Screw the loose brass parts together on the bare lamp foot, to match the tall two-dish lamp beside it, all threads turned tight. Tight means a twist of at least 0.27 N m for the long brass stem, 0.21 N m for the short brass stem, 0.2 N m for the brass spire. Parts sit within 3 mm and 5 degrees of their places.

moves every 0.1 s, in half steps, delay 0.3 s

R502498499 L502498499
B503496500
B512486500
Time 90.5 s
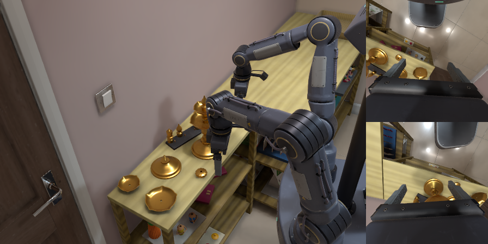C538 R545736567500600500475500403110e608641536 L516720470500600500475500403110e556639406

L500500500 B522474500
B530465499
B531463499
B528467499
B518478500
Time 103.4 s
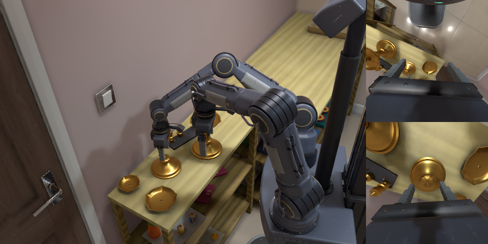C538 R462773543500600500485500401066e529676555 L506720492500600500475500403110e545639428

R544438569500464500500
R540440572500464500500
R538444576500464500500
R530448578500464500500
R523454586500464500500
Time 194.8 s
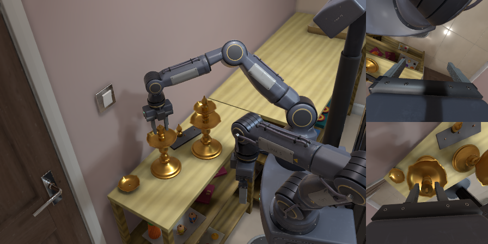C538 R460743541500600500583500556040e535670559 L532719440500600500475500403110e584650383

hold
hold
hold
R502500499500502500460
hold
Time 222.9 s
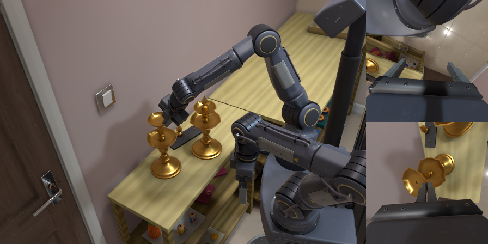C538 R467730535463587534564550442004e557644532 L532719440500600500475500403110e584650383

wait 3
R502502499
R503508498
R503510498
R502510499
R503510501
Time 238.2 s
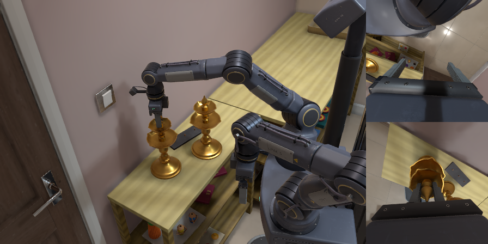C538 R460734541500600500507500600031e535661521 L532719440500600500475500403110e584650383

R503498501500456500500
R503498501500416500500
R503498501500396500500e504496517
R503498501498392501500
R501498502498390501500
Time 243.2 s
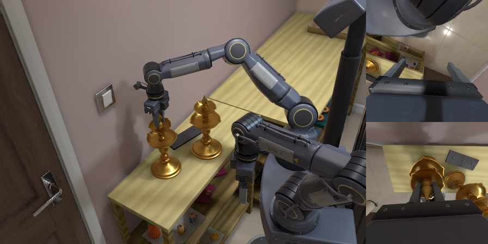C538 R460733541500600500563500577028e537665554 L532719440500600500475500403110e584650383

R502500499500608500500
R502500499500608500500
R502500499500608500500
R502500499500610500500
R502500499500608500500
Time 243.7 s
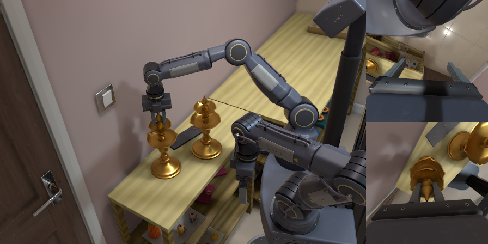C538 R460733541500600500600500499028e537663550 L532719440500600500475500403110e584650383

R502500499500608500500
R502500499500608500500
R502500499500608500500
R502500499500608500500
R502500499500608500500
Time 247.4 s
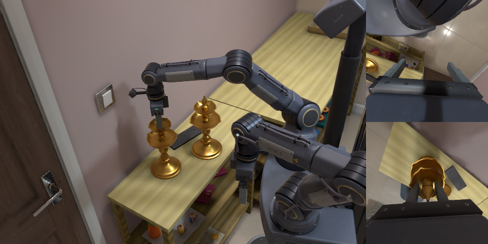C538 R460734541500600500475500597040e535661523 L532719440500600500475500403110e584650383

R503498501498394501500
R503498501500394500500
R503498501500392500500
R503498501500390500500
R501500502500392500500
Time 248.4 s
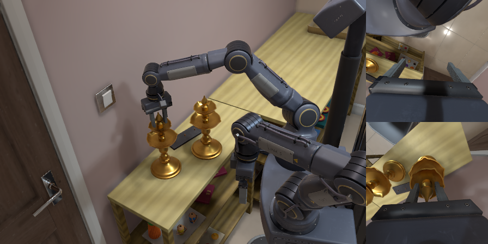C538 R460734541500600501421500439040e537659536 L532719440500600500475500403110e584650383

R503500501499394498500
R503500501500392500500
R503498501498392501500
R502498499500390500500
R500498500500394500500
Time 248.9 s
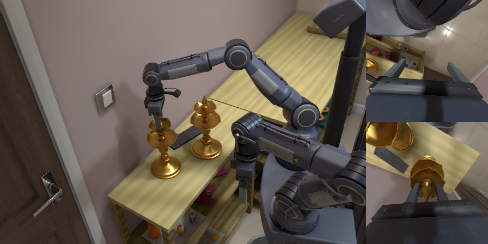C538 R460734541500600500508500400040e537660542 L532719440500600500475500403110e584650383

R500500500500392500500
R503500501500394500500
R503500501500392500500
R503498501500394500500
R503498501500392500500
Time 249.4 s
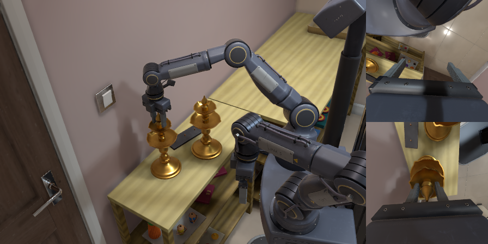C538 R460734541500600500588500453040e537662548 L532719440500600500475500403110e584650383

R503498501498392501500
R503500501498394501500
R503500501500392500500
R502500499500390500500
R500498500500394500500
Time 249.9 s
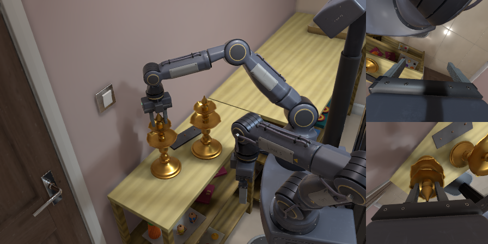C538 R460734541500600500592500538040e537664552 L532719440500600500475500403110e584650383

R501498502500394500500
R503498501500400500500
R503498501498436501500
R503500501498476501500
R503500501500496500500
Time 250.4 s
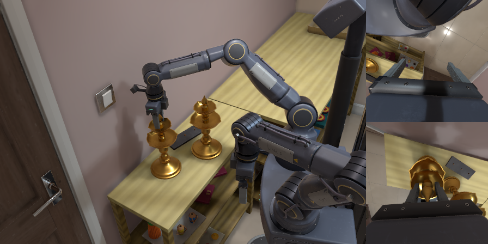C538 R460734541501600500510500599040e536667557 L532719440500600500475500403110e584650383

hold
R502498499500500500460
hold
hold
hold
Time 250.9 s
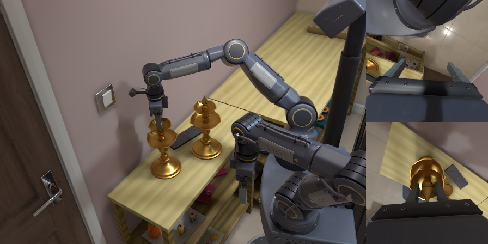C538 R460734541500600500499500600040e536668558 L532719440500600500475500403110e584650383

hold
hold
R502498499501508502500
R502498499501544502500
R502498499500584500500
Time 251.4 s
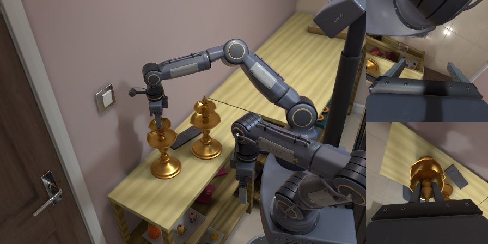C538 R460734541500600500499500600028e536668558 L532719440500600500475500403110e584650383

R502498499500604500500
R502498499501608502500
R503498498500606500500
R503498498500606500500
R503498498502606499500
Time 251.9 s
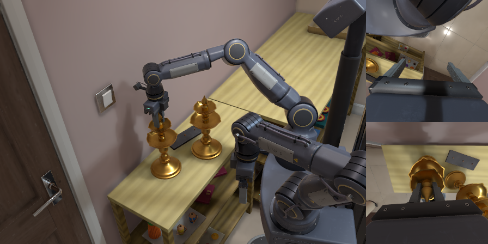C538 R460734541500600500557500582028e537666555 L532719441500600500475500403110e584650383

R503498498500610500500
R503498498500608500500
R503498498502608499500
R503498498500606500500
R503500498500606500500
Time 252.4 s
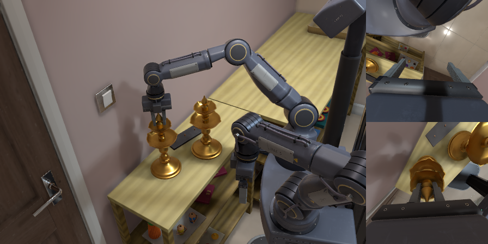C538 R460734541500600500599500487028e537663550 L532719441500600500475500403110e584650383

R503500498500608500500
R503500498499608498500
R502500496499608498500
R502500496500608500500
R501500497499608498500
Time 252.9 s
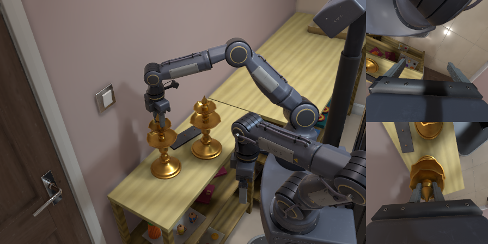C538 R460734541499600500553500415028e538661546 L532719440500600500475500403110e584650383

R502500499499608498500
R502500499500608500500
R502500499500608500500
R502500499500608500500
R502500499500608500500e495500470
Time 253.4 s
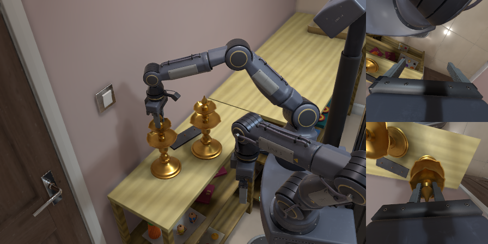C538 R460734541500600501450500414028e537660539 L532719440500600500475500403110e584650383

R502500499498608501500
R502500499500608500500
R502500499500608500500
R502500499498608501500
R502500499498608501500
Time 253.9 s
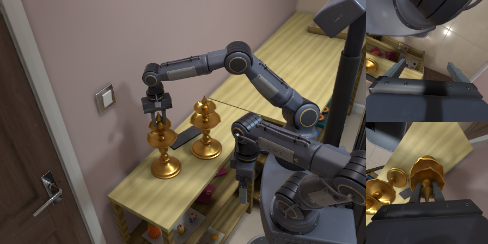C538 R460734541500600501401500485028e537659533 L532719440500600500475500403110e584650383

R502500499500610500500
R502500499500606500500
R502500499500608500500
R502500499500608500500
R502500499501600502500
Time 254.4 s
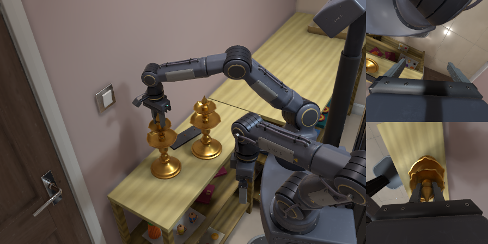C538 R460734541500600500441500581028e535661525 L532719440500600500475500403110e584650383

R502500499500562500500
R502500499500522500500
hold
hold
R502500499500500500512
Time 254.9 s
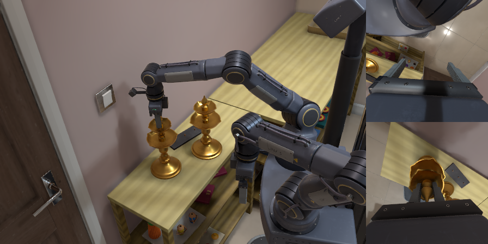C538 R460734541500600500505500600028e534662521 L532719440500600500475500403110e584650383

hold
hold
hold
R504498502501492502500
R504498502501454502500
R503498501500414500500
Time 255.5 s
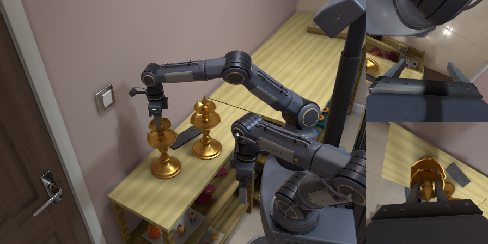C538 R460734541500600500506500600040e534662521 L532719440500600500475500403110e584650383

R502498503500396500500
R501498502500394500500
R503498501500394500500
R503498501500392500500
R504498502500394500500
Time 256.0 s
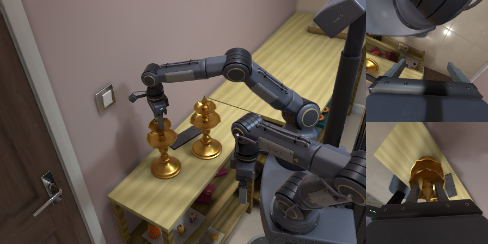C538 R460734541500600500447500585040e535660526 L532719440500600500475500403110e584650383

R503498501499394498500
R503498501499392498500
R503498501498394501500
R503498501498392501500
R503498501500394500500
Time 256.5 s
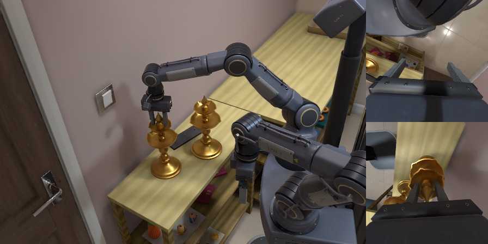C538 R460734541501600500400501502040e536660532 L532719440500600500475500403110e584650383

R500498500500392500500
R501498502500394500500
R503498501500392500500
R503498501500390500500
R502500499500392500500
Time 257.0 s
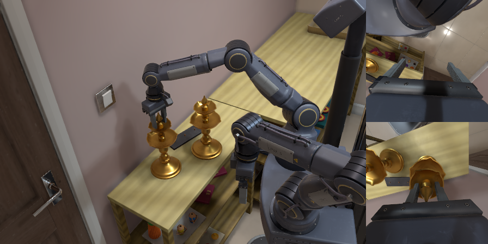C538 R460734541500600500443500418040e537660539 L532719440500600500475500403110e584650383

R503500501500392500500
R503498501500392500500
R503498501500392500500
R503498501500392500500
R502498499500392500500
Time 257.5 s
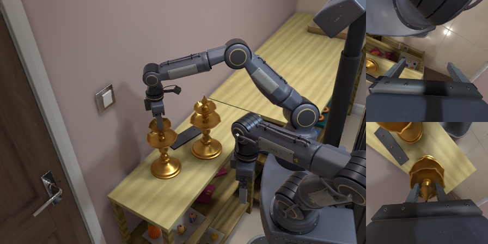C538 R460734541500600500529500404040e537661544 L532719440500600500475500403110e584650383

R502498499500394500500
R503500501500392500500
R503500501500392500500
R503498501500392500500
R503498501500392500500
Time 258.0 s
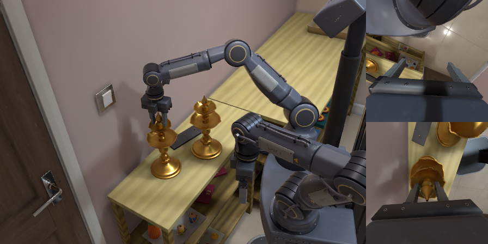C538 R460734541500600500596500471040e537663549 L532719440500600500475500403110e584650383

R503498501500390500500
R502498499500392500500
R503498501500394500500
R503498501498394501500
R501500502500400500500
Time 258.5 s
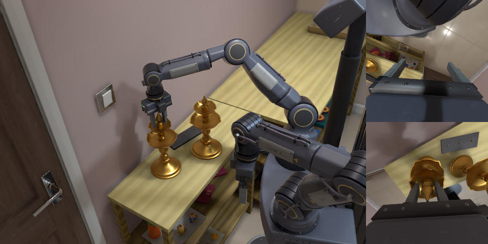C538 R460734541500600500569500572040e537666555 L532719440500600500475500403110e584650383

R500498500500436500500
R502498499
hold
hold
R503498501500500500460
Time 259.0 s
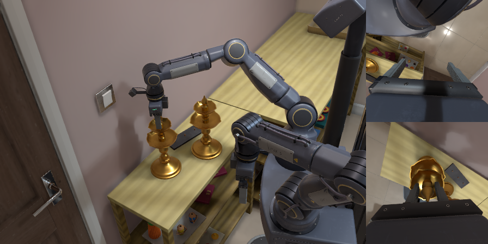C538 R460734541500600500500500600040e536668558 L532719440500600500475500403110e584650383

hold
hold
hold
hold
hold
R502500499500508500500
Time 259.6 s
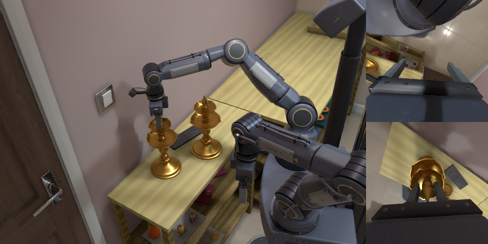C538 R460734541500600500499500600028e536668558 L532719440500600500475500403110e584650383

R502500499500544500500
R503500501500584500500
R503500501500602500500
R503500501500608500500
R503500501500610500500
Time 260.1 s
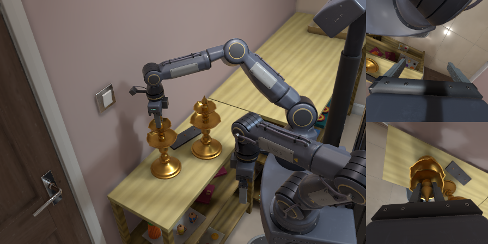C538 R460734541500600500529500596028e536667556 L532719441500600500475500403110e584650383

R503500501500606500500
R503500501500608500500
R503500501500610500500
R503500501500610500500
R503500501500610500500
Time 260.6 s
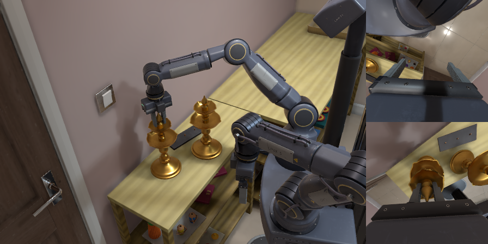C538 R460734541500600500593500538028e537664553 L532719440500600500475500403110e584650383

R504500499500606500500
R504500499500606500500
R504500499500608500500
R504500499500606500500
R504500499500608500500
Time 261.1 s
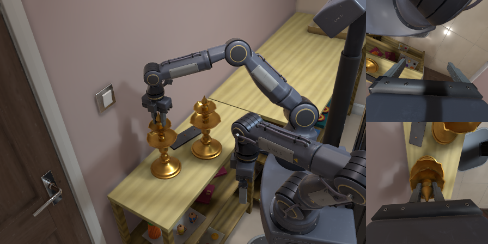C538 R460734541500600500576500435028e538661547 L532719440500600500475500403110e584650383

R503500498500606500500
R503500498500610500500e496496469
R503500498500608500500
R503500498500608500500
R503500498500608500500
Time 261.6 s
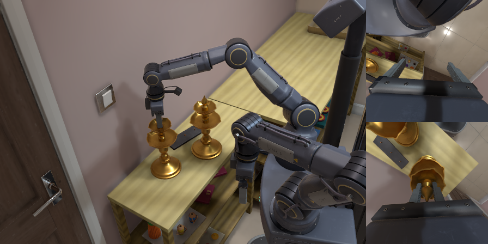C538 R460734541500600500497500400028e538660543 L532719440500600500475500403110e584650383

R502500499500608500500
R502500499500608500500
R502500499500610500500
R502500499500608500500
R502500499500608500500
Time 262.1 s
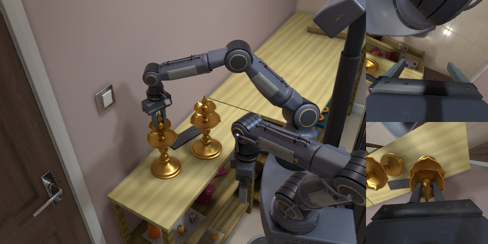C538 R460734541500600500410500456028e537659534 L532719440500600500475500403110e584650383

R502500499500606500500
R502500499500608500500
R502500499500608500500
R502500499500608500500
R502500499500608500500
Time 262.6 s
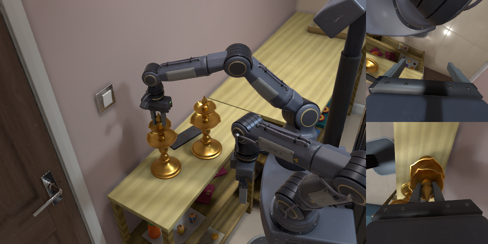C538 R460734541500600500410500543028e536660529 L532719440500600500475500403110e584650383

R503500501500608500500
R503500501500602500500
R503500501500564500500
R502500499500522500500
hold
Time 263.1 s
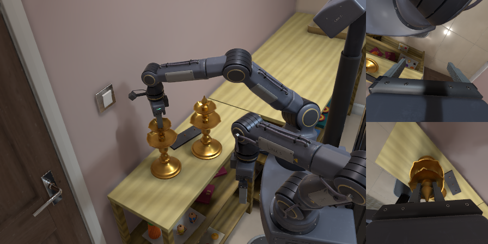C538 R460734541500600500495500600028e535661522 L532719440500600500475500403110e584650383

hold
R502500499500500500512
hold
hold
hold
R504498502500492500500
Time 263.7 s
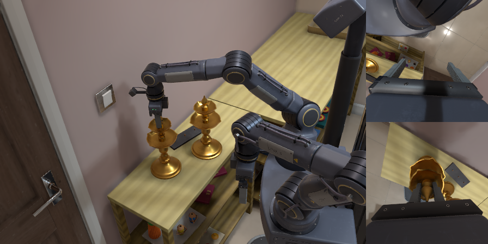C538 R460734541500600500505500600028e535662521 L532719440500600500475500403110e584650383

R504498502500456500500
R502498503500416500500
R501498502500396500500
R503498501498394501500
R503500501498392501500
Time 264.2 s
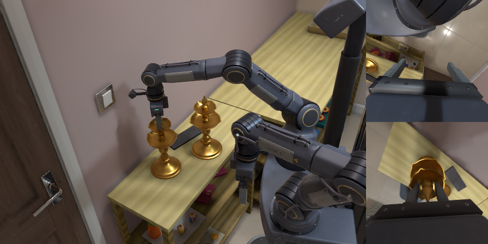C538 R460734541500600500474500596040e535661523 L532719440500600500475500403110e584650383

R504498502500390500500
R503498501500392500500
R503498501500392500500
R503498501500392500500
R503498501500392500500
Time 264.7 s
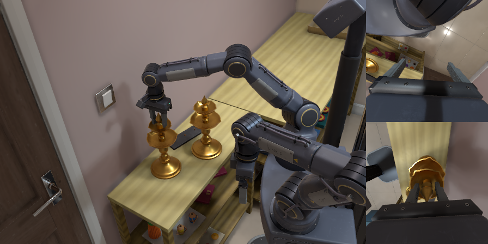C538 R460734541500600500405500531040e536660530 L532719440500600500475500403110e584650383

R503500501500392500500
R503500501500392500500
R503498501500392500500
R503498501500392500500
R503498501500392500500
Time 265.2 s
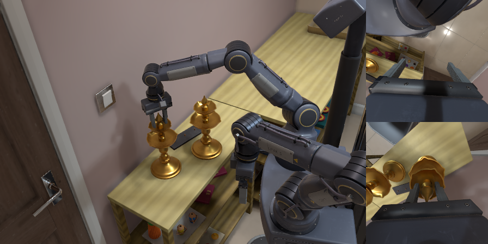C538 R460734541500600500422500438040e537660536 L532719440500600500475500403110e584650383

R503498501500392500500
R503498501499394498500
R503500501499392498500
R501500502500392500500
R502498499498394501500
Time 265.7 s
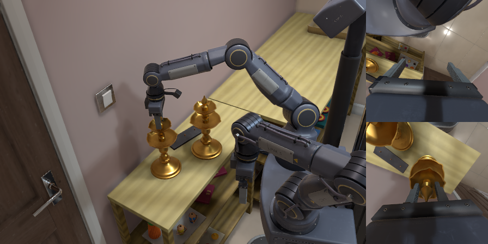C538 R460734541500600500509500400040e537660542 L532719440500600500475500403110e584650383

R502498499498394501500
R503498501500394500500
R503500501500394500500
R503500501500392500500
R503498501500392500500
